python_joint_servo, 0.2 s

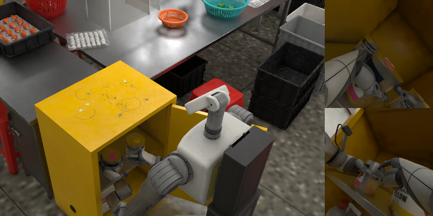R joints -1 1 -22 65 -25 32 30, 566 -38 60, 64 53 -56, 52 23 82, 0, tips 27 85 102, 30 114 132, 5 43 71, -10 40 63. L joints 19 14 -45 48 -129 -35 -112, 642 22 81, 58 -81 -8, -82 -58 -4, 103, tips 10 4 133, 26 -121 131, 7 -109 136, -11 -110 131. Torso joints 592. Camera -510 966 1797, 49 -57 -66, -73 -68 5
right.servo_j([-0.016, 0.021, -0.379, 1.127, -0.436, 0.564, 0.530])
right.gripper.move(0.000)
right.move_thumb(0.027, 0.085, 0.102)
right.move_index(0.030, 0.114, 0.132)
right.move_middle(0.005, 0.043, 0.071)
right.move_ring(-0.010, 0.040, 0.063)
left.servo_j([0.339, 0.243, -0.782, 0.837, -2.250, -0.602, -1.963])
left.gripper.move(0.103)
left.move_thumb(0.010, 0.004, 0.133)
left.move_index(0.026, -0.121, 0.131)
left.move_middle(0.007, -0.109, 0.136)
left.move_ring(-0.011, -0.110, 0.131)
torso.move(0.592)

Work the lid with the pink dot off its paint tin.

right.servo_j([-0.015, 0.026, -0.390, 1.157, -0.449, 0.522, 0.550])
right.move_index(0.032, 0.120, 0.130)
right.move_middle(0.006, 0.043, 0.069)
left.servo_j([0.339, 0.234, -0.788, 0.811, -2.267, -0.631, -1.962])
left.gripper.move(0.088)
left.move_thumb(0.009, -0.025, 0.133)
left.move_index(0.024, -0.090, 0.139)
left.move_middle(0.007, -0.090, 0.135)
left.move_ring(-0.011, -0.103, 0.132)
